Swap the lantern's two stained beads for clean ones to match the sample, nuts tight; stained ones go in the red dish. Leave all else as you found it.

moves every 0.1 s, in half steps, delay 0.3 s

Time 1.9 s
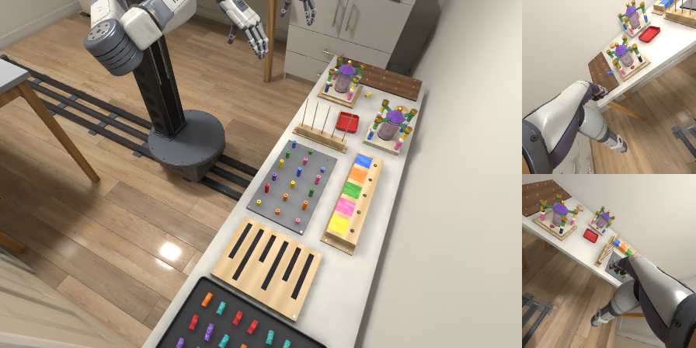C554 R493622457500600500588500453096t515488623i521606624m504606625r487607622l472604602e416599411 L539638538500600500412500547096t515512623i521394624m504394625r487393622l472396602e515630622

hold
R500494500 L500494500
R500480500e500482500 L500480500e500482500
R500464500e500464500 L500464500e500464500
R500456500e500454500 L500456500e498454501
R498460501e499458498 L498460501e498458501
R500472500e499468498 L500472500e498468501
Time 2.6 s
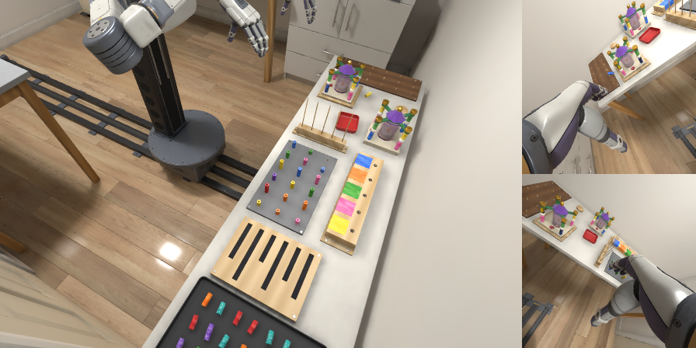C554 R493617457500600500588500453096t515488623i521606624m504606625r487607622l472604602e416595411 L539634538500600500412500547096t515512623i521394624m504394625r487393622l472396602e515626622

hold
hold
hold
R500498500
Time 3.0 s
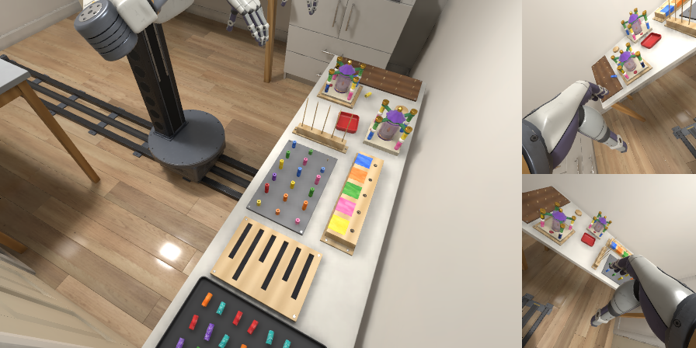C554 R493611457500600500588500453096t515488623i521606624m504606625r487607622l472604602e416588411 L539628538500600500412500547096t515512623i521394624m504394625r487393622l472396602e515620622

hold
L500498500
B504500495
B513500482
B524500466
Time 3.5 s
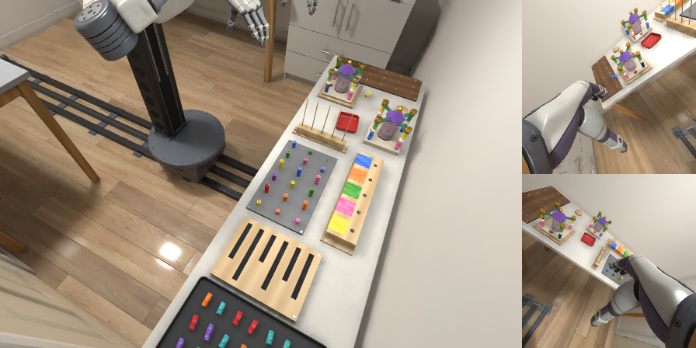C554 R493611457500600500588500453096t515488623i521606624m504606625r487607622l472604602e416589411 L539628538500600500412500547096t515512623i521394624m504394625r487393622l472396602e515620622

B534501452
B543503441
B549504434
B550507432
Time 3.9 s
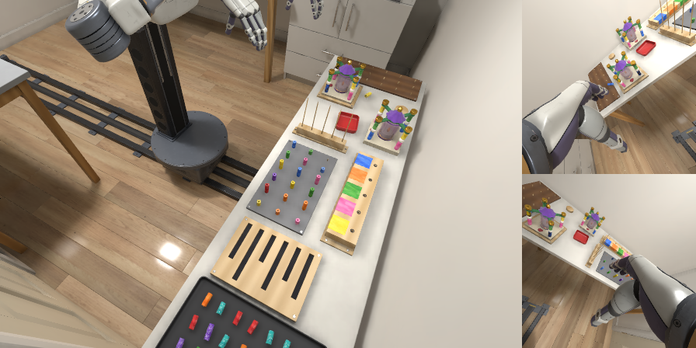C554 R492611444500600500583500445096t515488623i521606624m504606625r487607622l472604602e411589405 L545628521500600500417500555096t515512623i521394624m504394625r487393622l472396602e529620607

B549510432
B544511437
B536511446
B528510458
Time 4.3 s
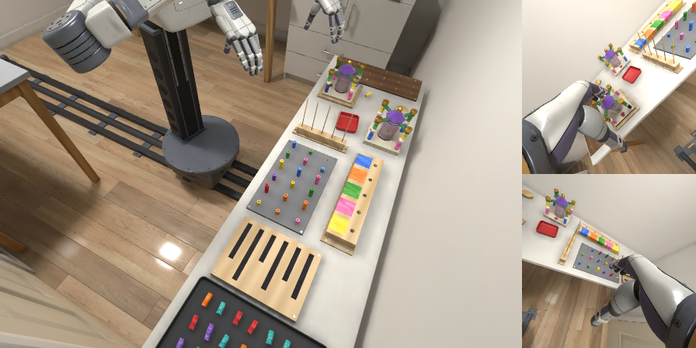C554 R489612418500600500570500429096t515488623i521606624m504606625r487607622l472604602e402589397 L557628482500600500430500571096t515512623i521394624m504394625r487393622l472396602e559620570

B518507473
B508503488
hold
hold
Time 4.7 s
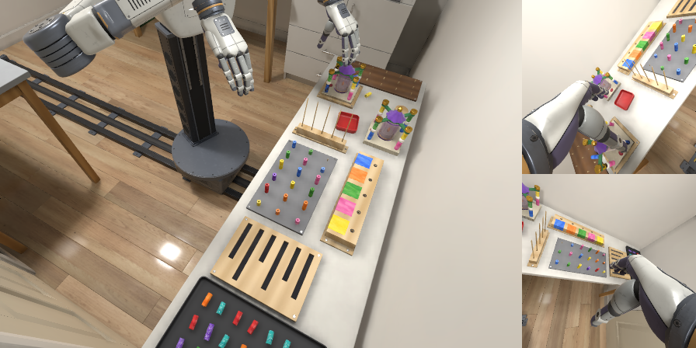C554 R485612404500600500560500420096t515488623i521606624m504606625r487607622l472604602e396589395 L562628458500600501440499580096t515512623i521394624m504394625r487393622l472396602e575620546

hold
hold
hold
hold
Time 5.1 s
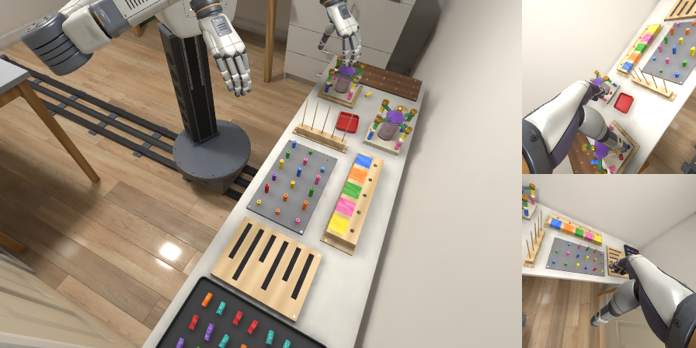C554 R484611405500600500560500420096t515488623i521606624m504606625r487607622l472604602e396589395 L561628458500600500440500580096t515512623i521394624m504394625r487393622l472396602e575620545

Li498500500m500512501r500507501l500501500
Li496500500m500543488r500533498l502518507
Li495500500m501558464r502561474l505549500
Lm502544455r502555453l507562474
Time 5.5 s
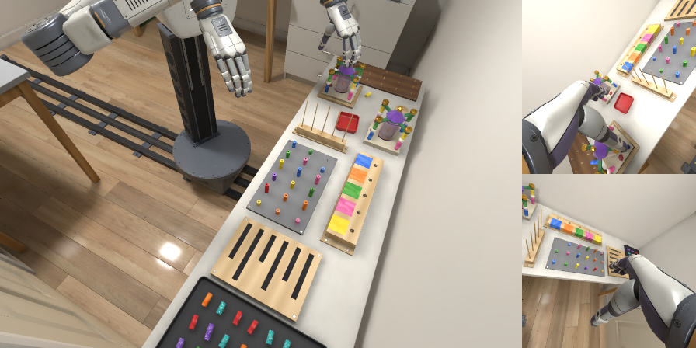C554 R485611404500600500560500420096t515488623i521606624m504606625r487607622l472604602e396589395 L561628458500600500440500580096t515512623i521394624m504396626r487395622l472396602e575620545

Li498500500m502520466r504530452l505543455
Lm501505485r502507473l503515461
Lm500502493r500501491l501500480
Lm500500495r500500495
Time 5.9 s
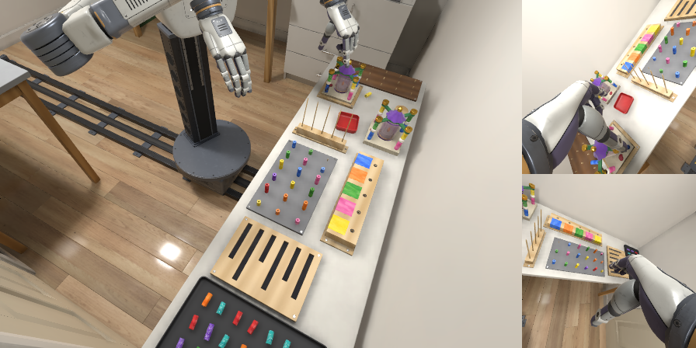C554 R485611404500600500560500420096t515488623i521606624m504606625r487607622l472604602e396589395 L561628458500600500440500580071t515512623i516396624m506455582r490459579l478461581e575620545

L505502509500508500500t500490501i500510501r500499496l501500497
L513506526500526500500t500488501i500511501
L524510550500550500500t500486501i500514501l500500499
L535512571501572502500t500488500i500513500
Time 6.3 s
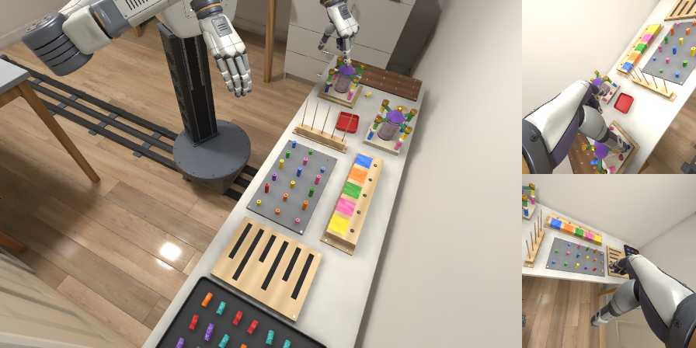C554 R485612404500600500560500420096t515488623i521606624m504606625r487607622l472604602e396589395 L562628459500600500444500583063t515507624i515401625m506456574r490460567l479461560e575620546

L542512586501586502500t500487500i500513500
L543510588498590501500t500487500i500512500
L545510587498590501500t500488500i500512500
L545510584498588501500t500490500i500512500
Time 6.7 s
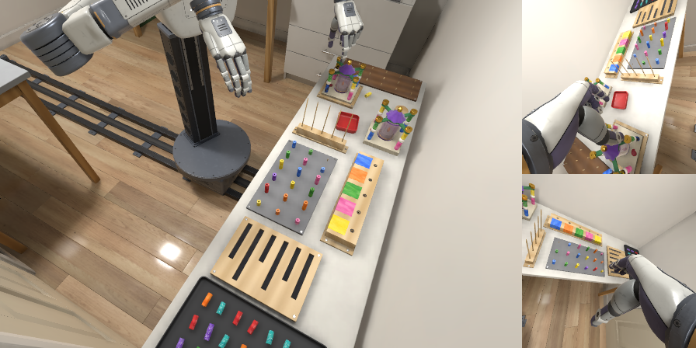C554 R485611404500600500560500420096t515488623i521606624m504606625r487607622l472604602e396589395 L568631472500600502485498599041t515493624i516416625m506456574r490459567l479461560e574613571

L544510582498588501500t500491500i500505500
L537510573498578501500t500501500
L528510559500562500500t501489498i501514497m500500499r500500498l500500499
L516508536501538502500t500497500i499502500m500500501r500500499l500501500
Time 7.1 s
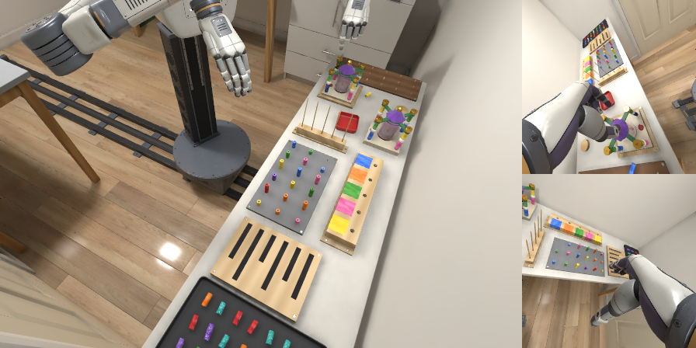C554 R485611404500600500560500420096t515488623i521606624m504606625r487607622l472604602e396589395 L577633490500600500547500589021t515479624i516429625m506456574r490459567l479461560e570604585

L508506517503518500500t501483496i501515496m500500499r500500498l500500499
L504502505502506499500t499502500i499494501m500500501r500500501l500500501
L501502502t499504501
Lt499508502
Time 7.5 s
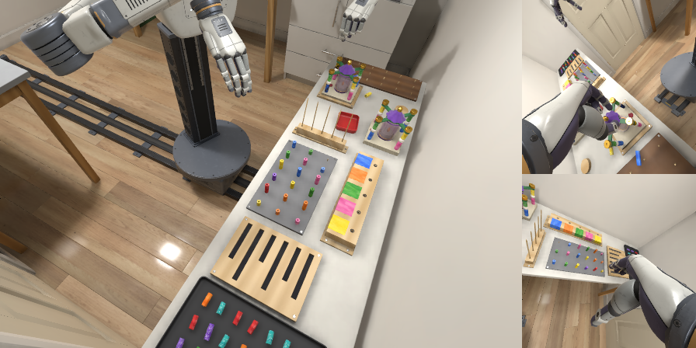C554 R485611404500600500560500420096t515488623i521606624m504606625r487607622l472604602e396589395 L581634498500600500571501570010t516472624i516436624m506457574r490460565l479461559e570605585

hold
hold
hold
L500508500500520500500t500498500
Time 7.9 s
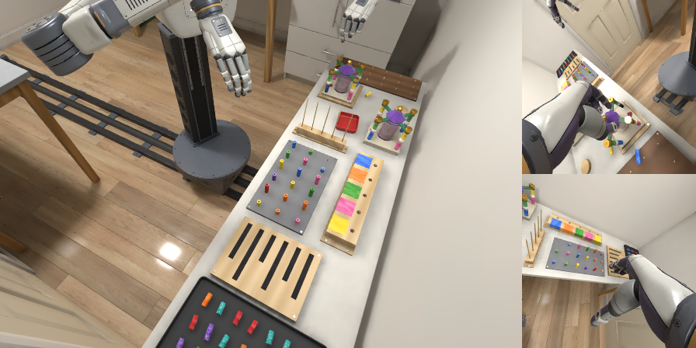C554 R485611404500600500560500420096t515488623i521606624m504606625r487607622l472604602e396589395 L581634499500600500572500570017t515476624i515431625m506457575r490460566l479461560e570605585

L500516500500542500500t501493499i501505499m500500499r500500499l500500499
L500522500501564502500t500499500i500502500r499500500
L500524500500578500500t501493499i501506499r500500499e519528430
L499522498500586500500t500503501i499499501r500500501e523498432
L497520500502588499500e522480437
